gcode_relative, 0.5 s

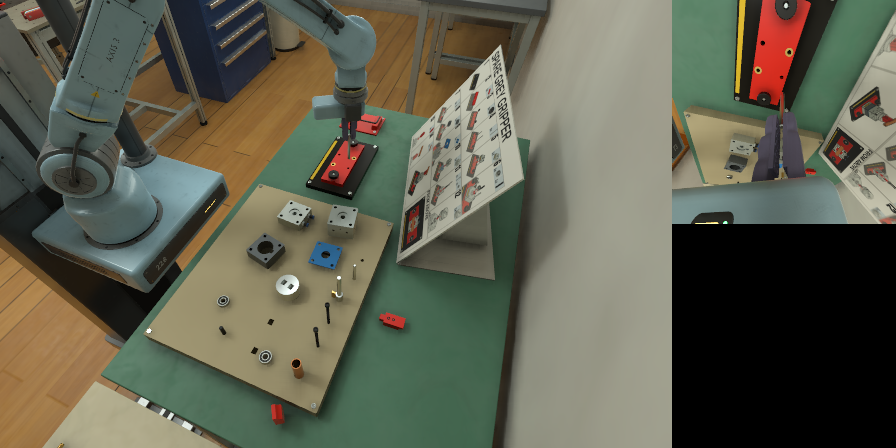R 476 325 108, 0 0 -100, 87 50 0, 5. Base. Camera 712 -303 602, -26 58 -77, 92 38 -2

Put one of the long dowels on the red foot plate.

G91 G1 X-4.0 Y7.9 Z-24.7 A0.0 B0.0 C0.0 S0.0
